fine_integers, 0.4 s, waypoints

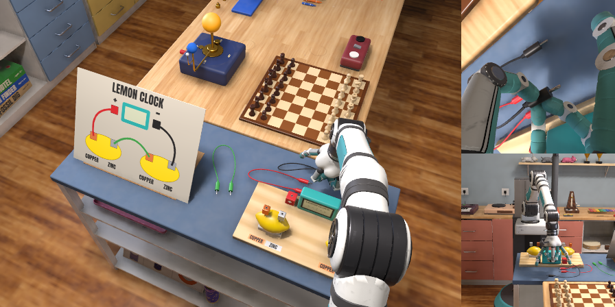R 718 147 67, 21 5 -98, -98 1 -21, 9, tips 0 -12 131, 90 -29 145, 7 11 132, -7 10 132, -90 -29 145. Base. Camera 11 136 1008, 55 26 -79, 42 -91 0
71786,14717,6689,-20878,20918,-1654,889,0,-1239,13096,8953,-2923,14501,693,1054,13220,-689,1022,13218,-8993,-2940,14469,0,0,0

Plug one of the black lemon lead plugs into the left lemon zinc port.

69616,17016,16689,-15211,20534,-2253,0,0,-58,12144,8906,-2902,14510,5,-58,12237,-38,-84,12239,-8918,-2906,14502,-25,20,1
